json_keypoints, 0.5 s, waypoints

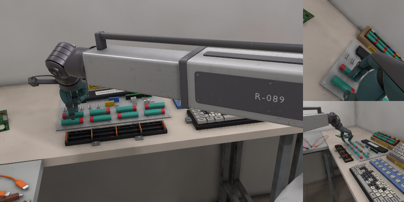R 765 329 36, -1 -2 -100, 95 -31 0, 28, tips 15 26 122, 24 69 123, 6 69 123, -9 32 78, -18 33 70. Base. Camera -117 513 494, 80 -41 -44, -47 -88 -4
{"arm": {"points": [766.5, 331.2, 156.3, 742.8, 336.7, 36.4, 788.1, 321.6, 36.2], "thumb": [15.2, 26.2, 121.6], "index": [23.9, 68.8, 122.9], "middle": [6.3, 69.2, 122.6], "ring": [-8.7, 31.6, 78.4], "little": [-18.0, 32.5, 70.0]}, "base": [0.0, 0.0, 0.000]}

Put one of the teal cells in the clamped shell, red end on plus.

{"arm": {"points": [768.9, 334.2, 150.4, 745.6, 341.1, 30.4, 791.8, 325.9, 30.4], "thumb": [15.3, 25.6, 121.8], "index": [23.9, 69.2, 122.9], "middle": [6.3, 69.8, 122.6], "ring": [-8.5, 31.3, 77.5], "little": [-17.4, 32.8, 70.4]}, "base": [-0.1, 0.0, 0.000]}
